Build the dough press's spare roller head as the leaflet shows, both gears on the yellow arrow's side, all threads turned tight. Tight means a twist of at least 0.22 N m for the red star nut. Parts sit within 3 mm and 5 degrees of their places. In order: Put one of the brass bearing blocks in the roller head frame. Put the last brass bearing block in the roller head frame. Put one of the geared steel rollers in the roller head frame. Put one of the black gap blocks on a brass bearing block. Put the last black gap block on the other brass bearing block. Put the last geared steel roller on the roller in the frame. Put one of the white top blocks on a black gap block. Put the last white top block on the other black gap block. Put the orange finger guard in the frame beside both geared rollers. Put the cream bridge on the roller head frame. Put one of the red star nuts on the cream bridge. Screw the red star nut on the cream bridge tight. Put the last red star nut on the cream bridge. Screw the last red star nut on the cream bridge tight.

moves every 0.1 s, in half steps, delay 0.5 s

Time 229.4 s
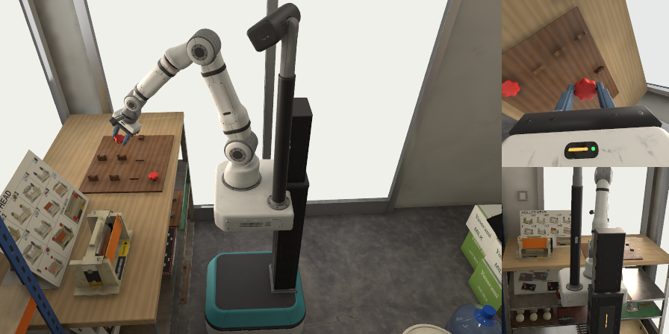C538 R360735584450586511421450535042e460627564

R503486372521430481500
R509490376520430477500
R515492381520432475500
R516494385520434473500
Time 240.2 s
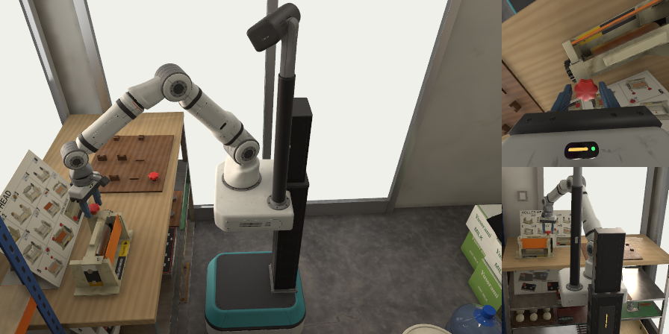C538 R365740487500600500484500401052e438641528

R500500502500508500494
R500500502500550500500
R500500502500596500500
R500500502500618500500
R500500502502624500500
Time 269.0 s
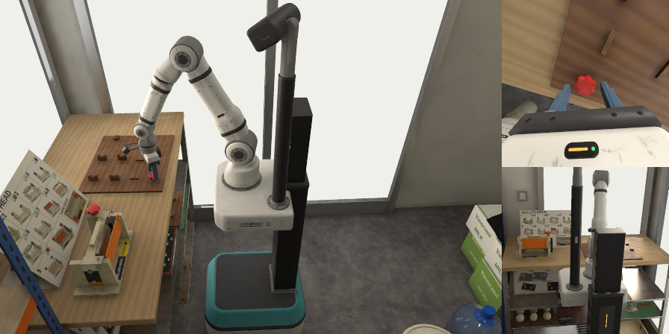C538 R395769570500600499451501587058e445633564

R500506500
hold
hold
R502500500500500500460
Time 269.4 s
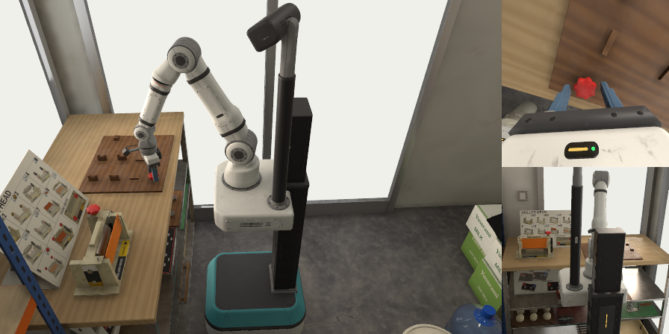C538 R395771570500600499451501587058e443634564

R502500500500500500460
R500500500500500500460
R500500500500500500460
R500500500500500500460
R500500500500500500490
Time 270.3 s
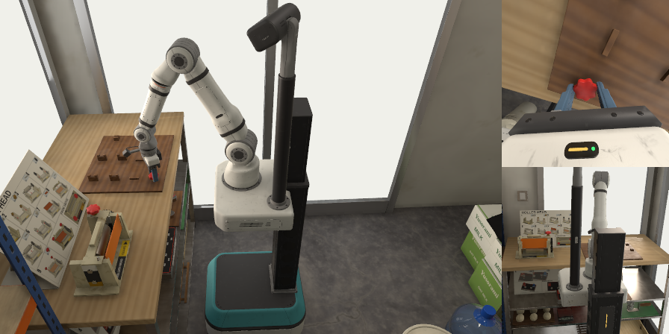C538 R395773570500600499451501587042e442634564

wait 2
R500470500
R498440496502498500500
R497426482502488506500
R497432464501474510500
R492436443503458514500
R491436427503444518500
R488434413504436522500
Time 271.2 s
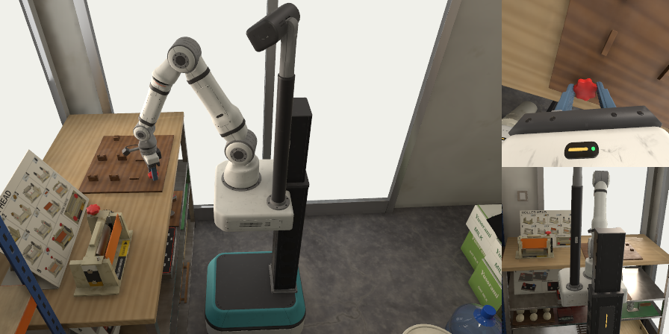C538 R395769570500600499451500587042e443633564

R487434407504432526500
R487436403504430530500
R487440401506430532500
R487444399506430532500
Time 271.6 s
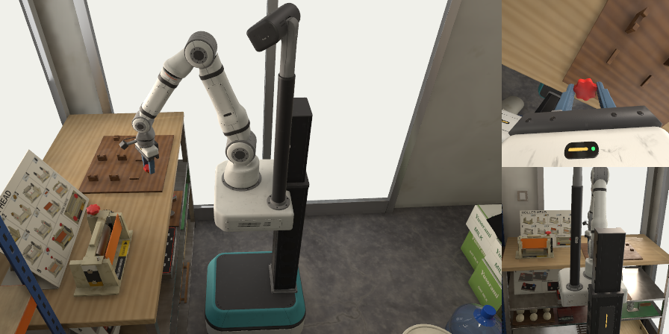C538 R394755561492600501433494574042e458627559

R485448397506430532500
R486452393508430531500
R488454389512430527500
R490458383514430523500
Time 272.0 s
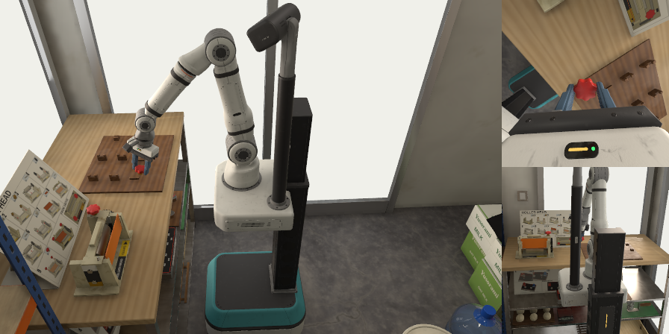C538 R391741542473596496409475533042e474623555

R492462381517428519500
R495470379521428512500
R495478379526428504500
R495484379528428498500
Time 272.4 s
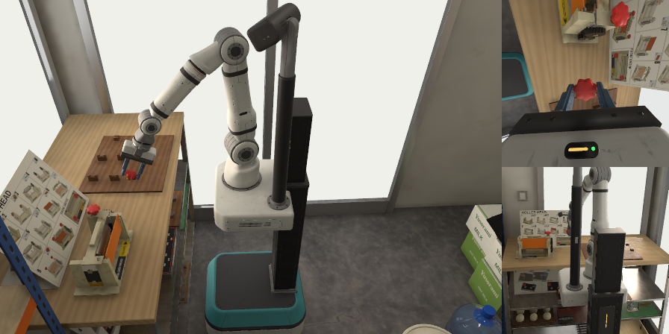C538 R389730520457589485412454484042e483622555

R496490383529430492500
R500496388531432488500
R500504390533434484500
R500510392533434482500
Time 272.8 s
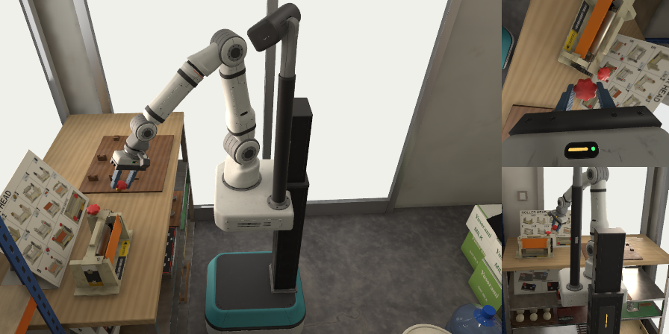C538 R387723496457587475438452438042e480622552

R500514394529434482500
R499518400525438484500
R499522408521446485500
R499524426517456487500
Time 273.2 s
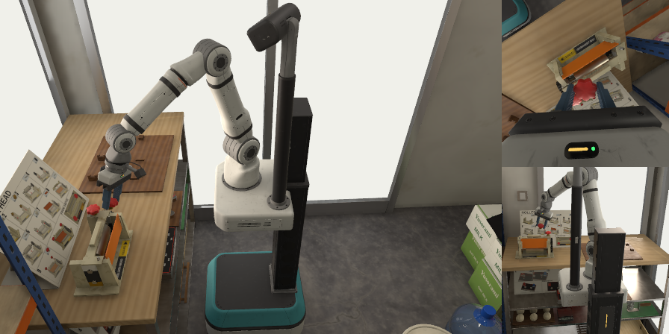C538 R387721472475594479476473407042e468626540

R500528444513466491500
R500536470506480494500
R499544488
R500530498
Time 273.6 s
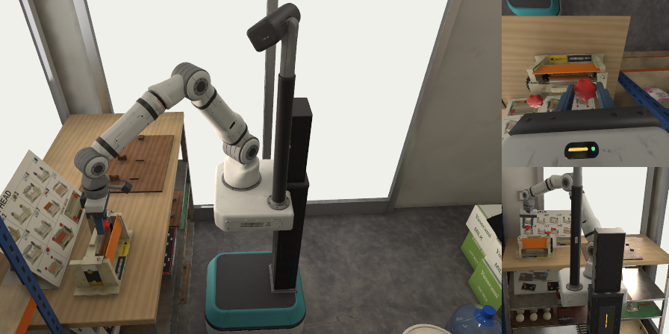C538 R387724450494600493519495402042e453636520

hold
hold
R500498502
hold
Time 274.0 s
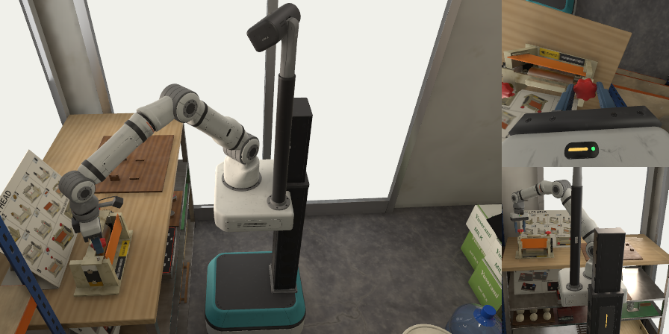C538 R386731440500600501539501408042e446647507

hold
hold
hold
hold
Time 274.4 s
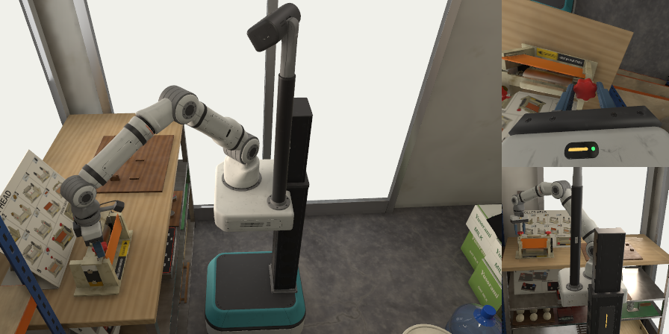C538 R386733440500600500539500408042e445648506

R498500498
R496502496
R492504495
R490504495
R490504495
R492504495
R494506496
R496508498
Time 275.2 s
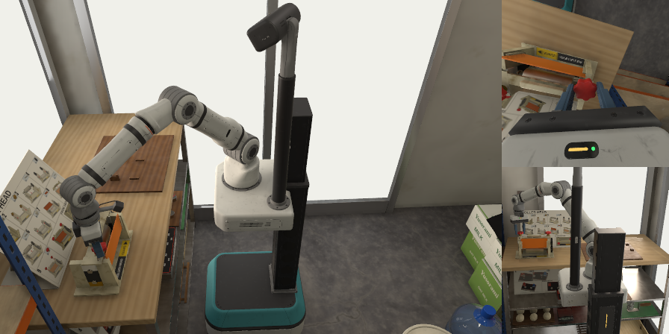C538 R386734440500600500539500408042e445649506

R498510500
R500510500
R502510500
R502510500
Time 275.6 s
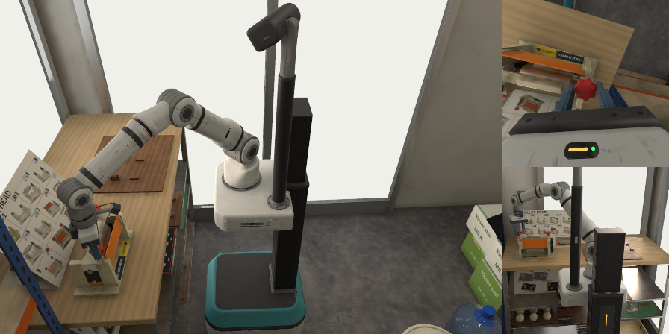C538 R384735439500600501539500408042e443651505

R500510500
R500512500
R500512500
R502512500
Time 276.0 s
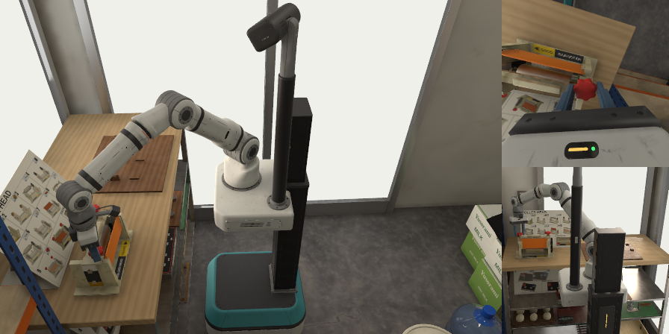C538 R383737438500600500539500408042e443651504

R500500500
hold
hold
hold
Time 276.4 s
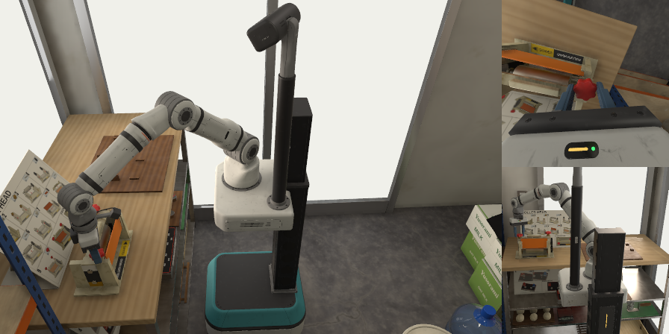C538 R383739438500600500539500408042e442652504

hold
hold
R502500500500548500500
R502500500500598500500
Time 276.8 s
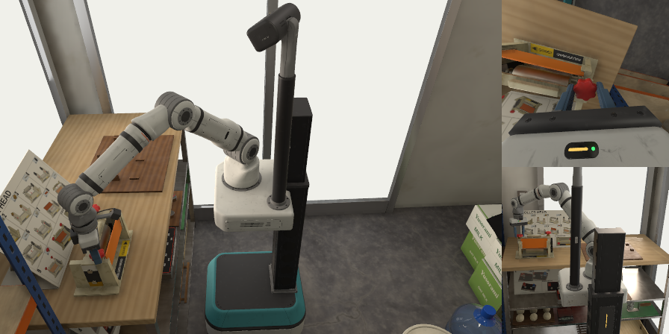C538 R383739438500600500539500408042e442652504

R502500502502622500500
R502500502502624500500
R502500502502624500500
R502500502502624500500
R502500502502624500500
R502500502502624498500
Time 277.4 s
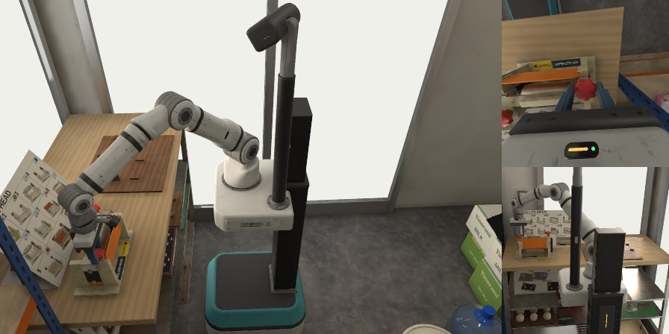C538 R383739438500600500495500400042e442652504

R502500502502624498500
R502500502502626498500
R502500502502626498500
R502500502502624498500
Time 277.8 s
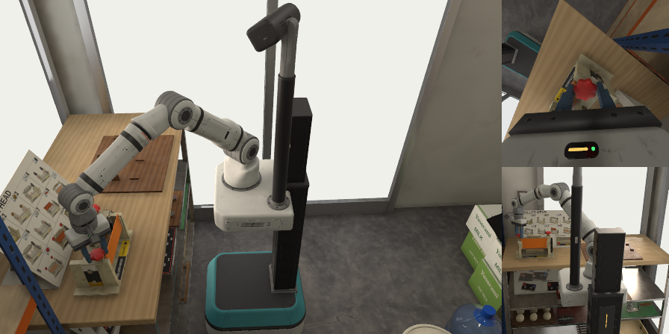C538 R383739438500600499426500433042e442652504

R502500502502624498500
R502500500502624498500
R502500500502624498500
R502500500500624498500
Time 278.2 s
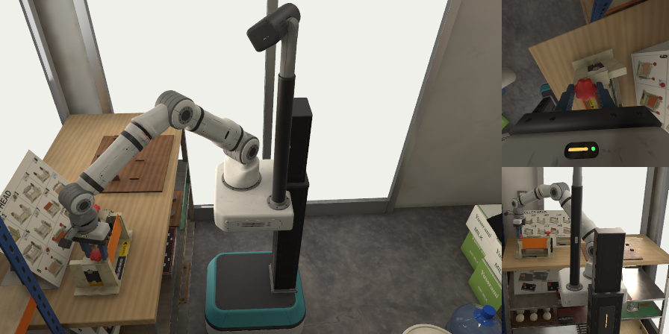C538 R383739438499600499404500528042e443651504

R502500500500624498500
R502500500500620498500
R502500500500592498500
R502500500500560498500
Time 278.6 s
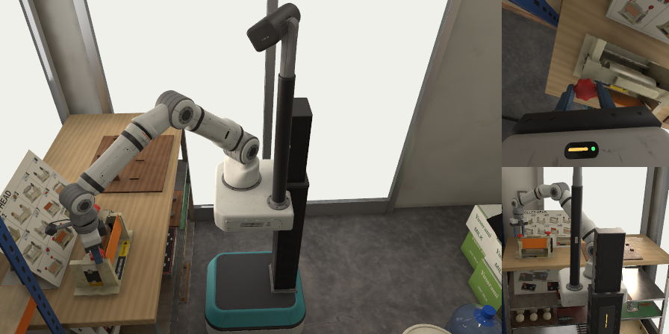C538 R383739438499600499461500592042e443651504

R502500500500544498500
R502500500500542498500
R502500500500542498500
R502500500500546498500
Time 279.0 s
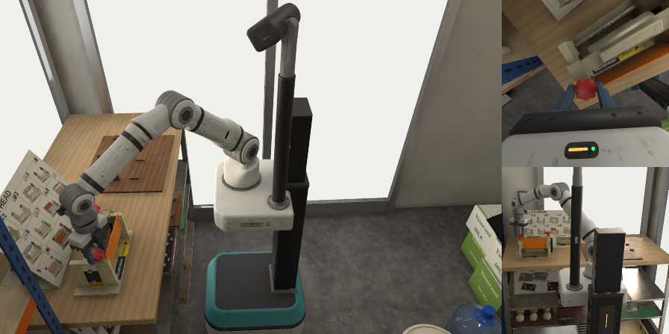C538 R383739438499600500545501589042e443651504

R502500500500574498500
R502500500500604498500
R502500500500620498500
R502500500500616498500
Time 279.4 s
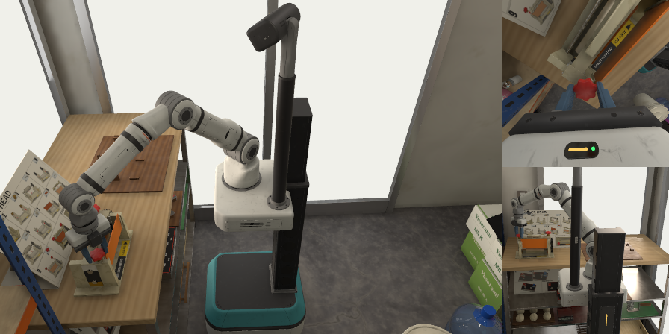C538 R383739438499600500572501569042e443652504

R502500500500574498500
R502500500500528500500
hold
hold
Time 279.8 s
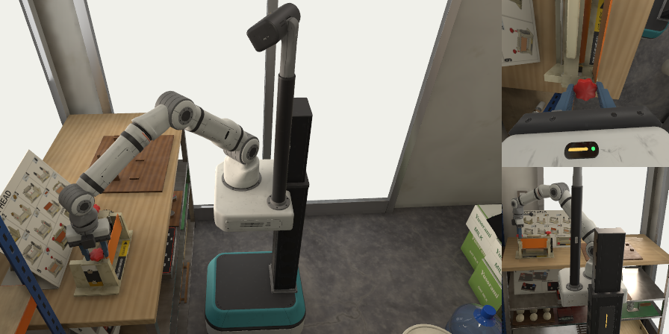C538 R383739438499600500599501517042e443652504

R502500500500500498510
hold
hold
R500498500
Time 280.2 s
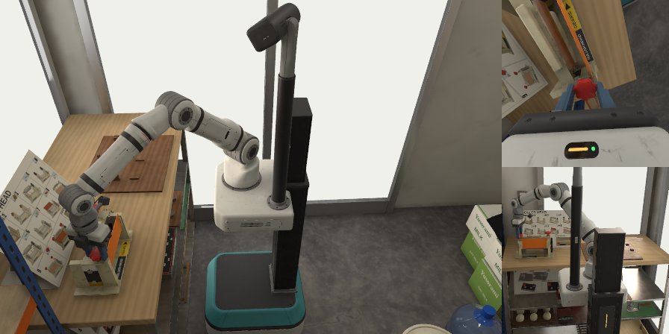C538 R383739438499600500596501473042e443652504

R498498502500492500500
R500500502500450500500
R500500500498406500500
R500500500498382500500
R500498500500376500500
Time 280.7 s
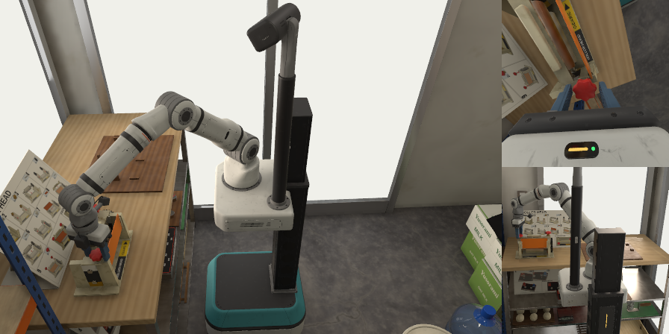C538 R384739438500600501596501473052e442652503

R500498500500376500500
R500500498498376500500
R500500500498376498500
R500500500500376500500
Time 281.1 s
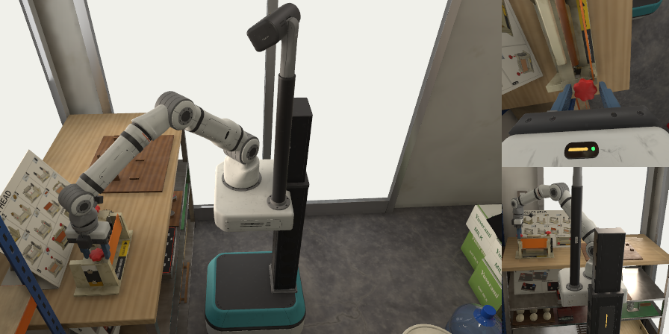C538 R384739438500600500600500507052e442652504

R500500500500376500500
R502500500500376500500
R500498502500376500500
R500498500498376500500
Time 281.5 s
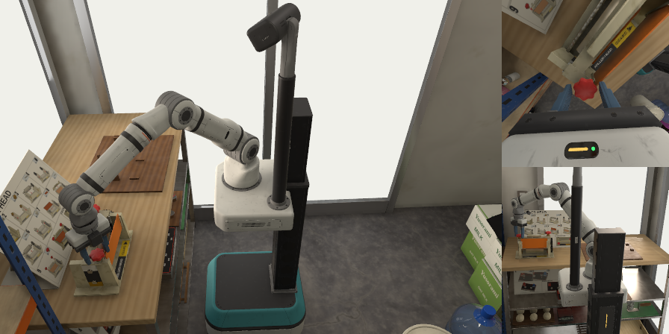C538 R384739438499600500557501582052e443652504

R500500500498376498500
R500500500500376500500
R500500500500376500500
R502500500500376500500
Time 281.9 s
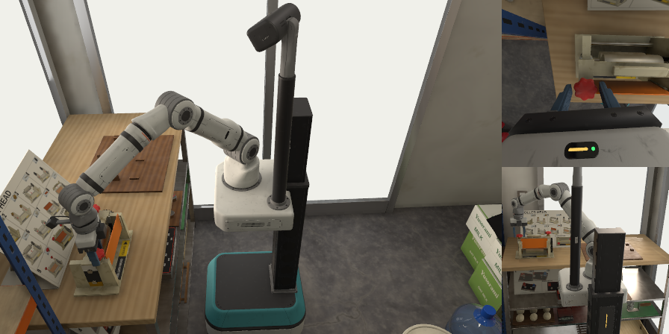C538 R384739438500600500472500596052e442652504

R500500502500376500500
R500500502498376500500
R500500500498376500500
R500500500500376500500
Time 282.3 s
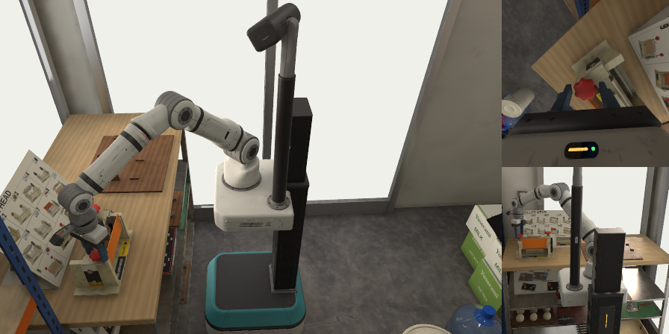C538 R383739438500600499407501538052e442652504

R500500500500376500500
R502500500498376500500
R500498500498376500500
R500498500500384500486
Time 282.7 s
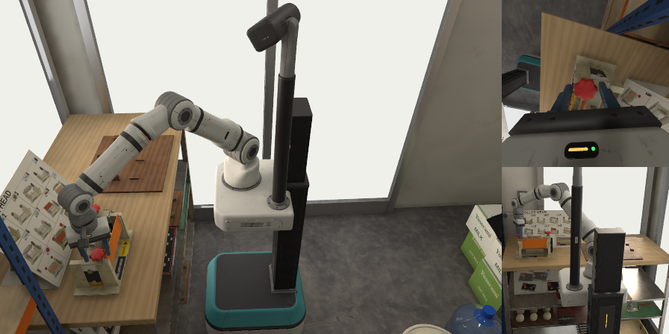C538 R384739438501600500413500451052e442652504

R500500500500424500500
hold
hold
R500498500500508500500
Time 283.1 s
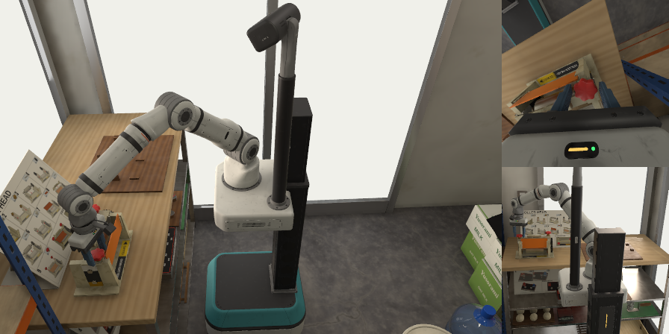C538 R384740438500600500484500401052e442652504

R500498500500550500500
R500498500500596500494
R500498500500620500500
R500498500502624500500
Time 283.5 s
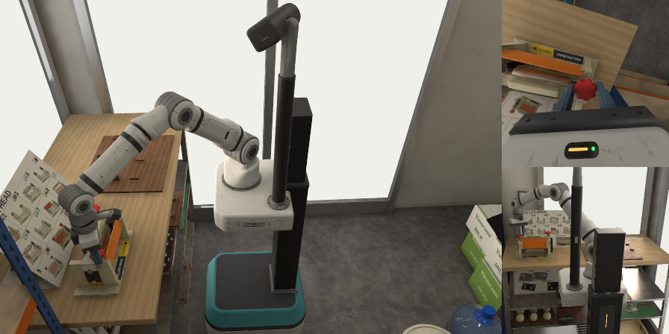C538 R384739438500600501539501408043e442652504

R500498502502624500500
R500498502502624500500
R500498502502624500500
R500498502502624500500
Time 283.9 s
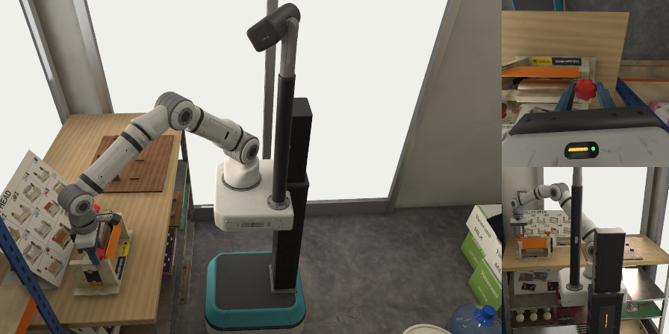C538 R384739438500600500506500400042e442652504

R502498502502624500500
R502498502502624498500
R502498502502624498500
R502500502502624498500
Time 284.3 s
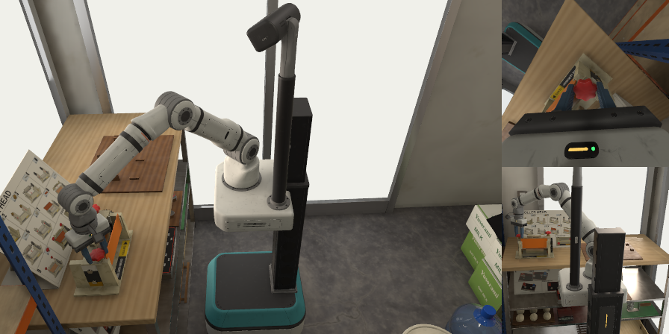C538 R383740438500600500426500433042e442652504

R502500502502624498500
R502500502502624498500
R502500502502624498500
R502500502502624498500
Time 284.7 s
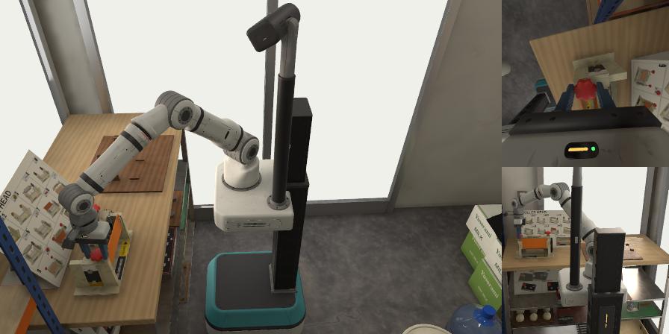C538 R383740438500600499401500516042e442652504

R502500502502624498500
R502500500502626498500
R502500500502626500500
R502500500502624500500
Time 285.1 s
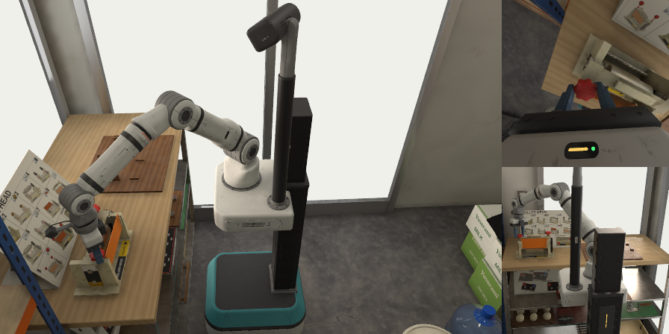C538 R383740438499600499451500587042e443652504

R502500500502624498500
R502500500502624498500
R502500500502624498500
R502500500502616498500
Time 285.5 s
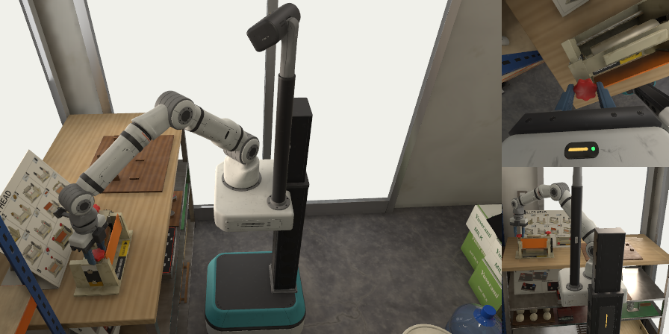C538 R383740438499600499538501592042e442652504

R502500500502574498500
R502500500500530498500
hold
hold
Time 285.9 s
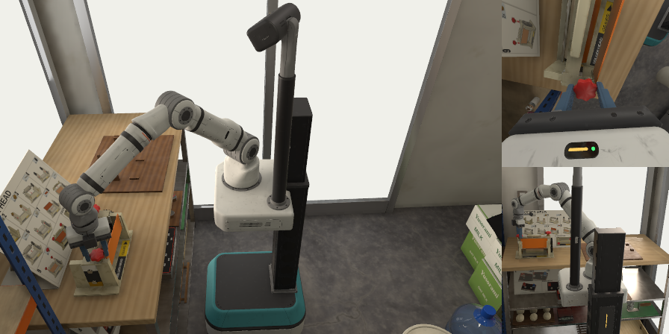C538 R383740438499600500596501528042e443652504

R502498500500498498510
hold
hold
hold
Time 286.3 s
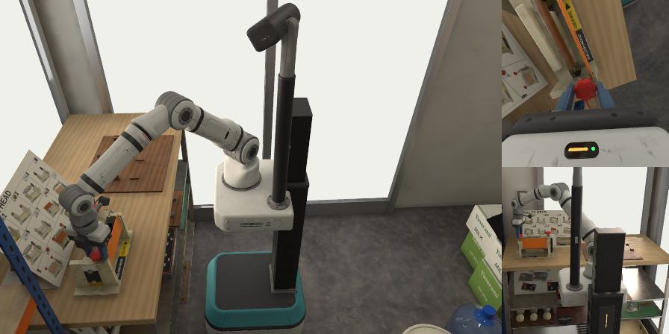C538 R383740438499600500596501473042e443652504

R498500500500492500500
R498500500500452500500
R500500500500406500500
R502500500498380500500
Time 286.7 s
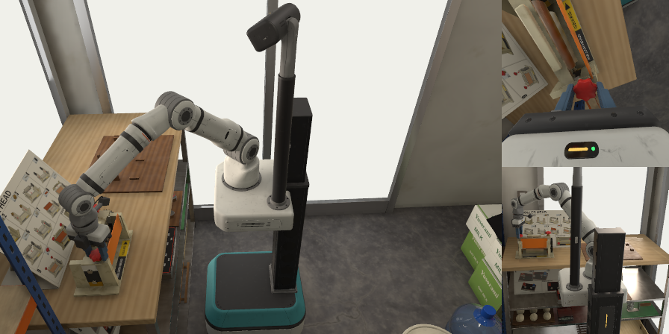C538 R384740438499600500596501473047e443652504

R502500500498376500500
R500500502500376500500
R500500500500376500500
R500500500500376498500
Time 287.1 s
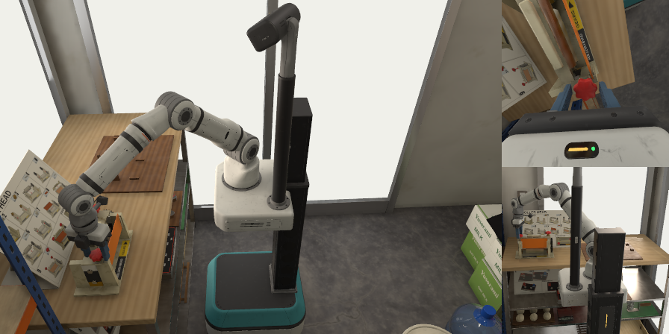C538 R383740438499600500599501487052e442652503

R500498500500376498500
R500498500498376500500
R500500500498376500500
R500500500500376500500
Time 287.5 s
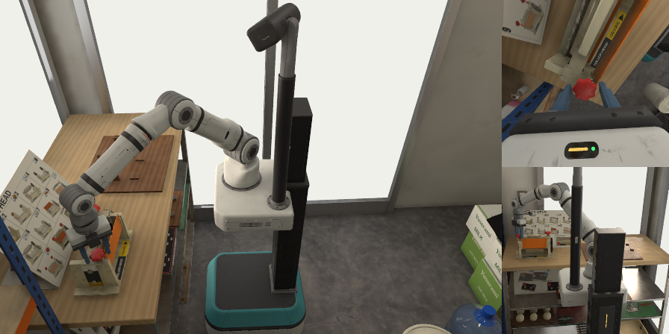C538 R384740438499600500574501567052e443652504

R500500500500376500500
R500500500500376500500
R500498502498376500500
R500498500498376500500
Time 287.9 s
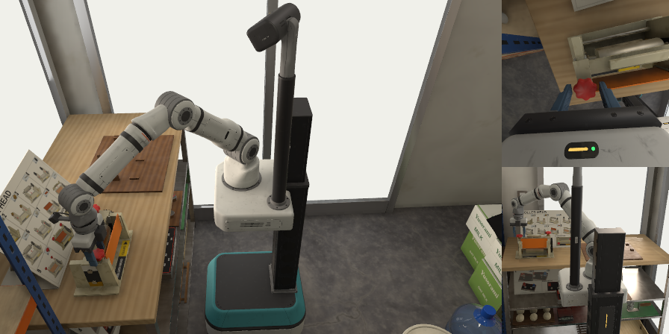C538 R384740438500600500493500600052e442652504

R500500500500376500500
R500500500500376500500
R502500500500376500500
R502500502500376500500
